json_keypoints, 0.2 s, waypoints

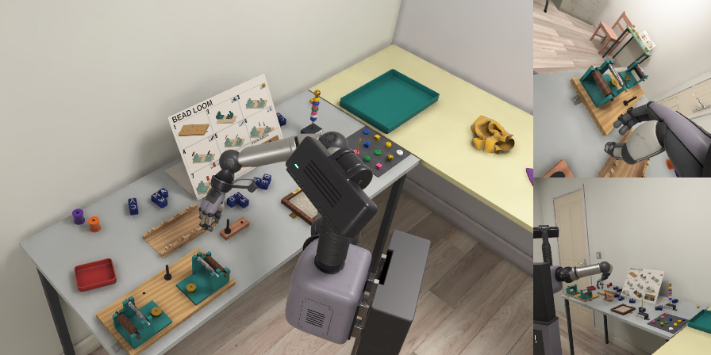R 441 -235 901, 0 0 -100, 25 97 0, 22, tips 13 22 105, 20 57 105, 5 57 105, -8 34 55. Base. Camera -48 847 2210, 22 -70 -68, -93 -35 7
{"arm": {"points": [440.9, -235.5, 1021.4, 436.0, -255.6, 901.3, 446.6, -214.6, 901.5], "thumb": [12.7, 21.9, 104.8], "index": [20.3, 56.9, 105.4], "middle": [5.0, 56.5, 104.9], "ring": [-8.1, 33.7, 55.0]}, "base": [0.0, 0.0, 0.000]}

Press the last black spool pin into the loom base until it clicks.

{"arm": {"points": [421.9, -286.2, 1014.7, 416.3, -306.9, 894.8, 427.0, -265.5, 894.7], "thumb": [12.6, 21.7, 104.9], "middle": [4.9, 56.6, 104.9], "ring": [-8.2, 33.6, 54.7]}}
